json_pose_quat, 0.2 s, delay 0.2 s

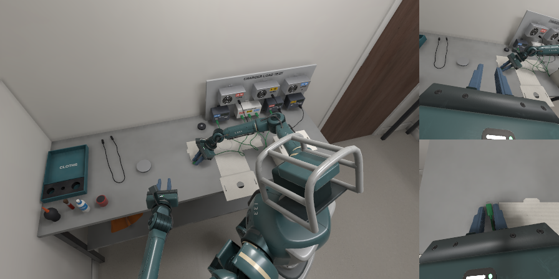R 555 -133 16, 26 58 -77, 92 -40 0, 20. L 476 148 273, 64 -67 -38, -72 -70 1, 27. Base. Camera 73 403 1139, 37 -50 -79, -78 -63 3
{"right": {"position": [0.555, -0.133, 0.016], "rotation": [0.185, -0.788, -0.514, -0.284], "gripper": 0.020}, "left": {"position": [0.476, 0.148, 0.273], "rotation": [0.220, 0.765, -0.321, 0.513], "gripper": 0.027}, "base": [0.000, 0.000, 0.000]}

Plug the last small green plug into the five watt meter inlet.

{"right": {"position": [0.555, -0.133, 0.014], "gripper": 0.000}, "left": {"rotation": [0.220, 0.766, -0.320, 0.513]}}
